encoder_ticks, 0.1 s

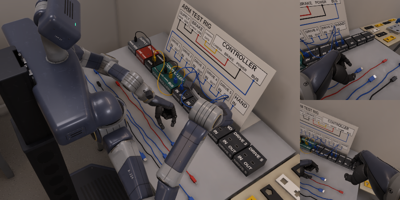R joints 89 81 -46 108 100 -93 25, 385 -339 313, 0 34 -94, 100 1 0, 15, tips 15 26 124, 15 68 125, 7 43 74, -10 41 66, -22 39 60. L joints 8 46 -78 110 21 -78 89, 358 -156 99, -15 -52 -84, -98 17 7, 15, tips 15 -26 124, 15 -68 126, 6 -43 74, -10 -40 66, -21 -39 60. Torso joints 537. Base. Camera -115 -774 1117, 35 57 -74, 85 -53 0
3065,2966,1521,3278,3183,989,2336,15,15,26,124,15,68,125,7,43,74,-10,41,66,-22,39,60,2135,2571,1163,3302,2287,1166,3056,15,15,-26,124,15,-68,126,6,-43,74,-10,-40,66,-21,-39,60,537,0,0,2048

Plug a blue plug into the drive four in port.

3064,2968,1522,3276,3184,988,2336,15,15,25,124,15,68,125,7,43,74,-10,41,65,-21,39,60,2179,2478,1093,3309,2128,1230,3146,15,15,-26,125,15,-69,125,6,-43,73,-10,-40,66,-21,-39,60,536,0,0,2048
